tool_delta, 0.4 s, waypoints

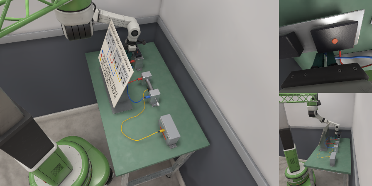R -5 982 1011, -13 99 -5, 33 0 -95, 14. Base. Camera 1051, 6 81 58, 100 -8 0

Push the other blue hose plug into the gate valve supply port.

R516500498501502501486 B500500500
